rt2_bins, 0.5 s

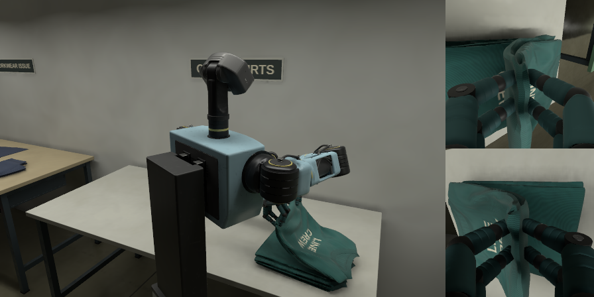R 352 22 207, 12 -29 -95, -36 88 -32, 4, tips 18 -12 129, 19 8 127, -19 10 129, -19 -11 130. L 534 97 207, 22 -52 -82, 31 -76 57, 4, tips 19 12 129, 19 -9 128, -19 -9 128, -19 11 130. Base. Camera -482 -764 865, 56 77 -30, 81 -59 -2

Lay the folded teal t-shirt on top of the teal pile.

0 125 134 114 129 130 128 255 128 128 128 128 128 128 128 128 128 128 128 128 125 135 115 130 130 128 255 128 128 128 128 128 128 128 128 128 128 128 128 128 128 128
